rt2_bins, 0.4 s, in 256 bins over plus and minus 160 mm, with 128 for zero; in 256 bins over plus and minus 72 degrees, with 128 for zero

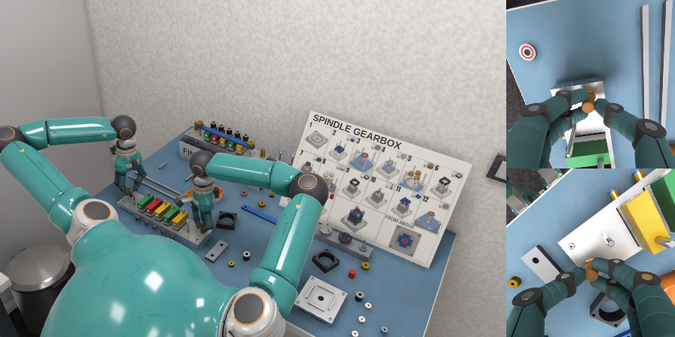R 368 110 56, 1 0 -100, 53 85 0, 4, tips 0 -13 144, 12 9 146, -12 7 146. L 366 394 56, 0 0 -100, 98 -21 0, 5, tips 0 12 145, 12 -11 147, -12 -10 146. Base. Camera -378 -455 1014, 69 38 -62, 53 -85 7

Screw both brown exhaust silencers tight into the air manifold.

0 128 129 128 128 129 41 254 128 128 128 128 128 128 128 128 128 127 126 128 129 127 40 255 128 124 126 128 132 126 128 132 126 128 128 128
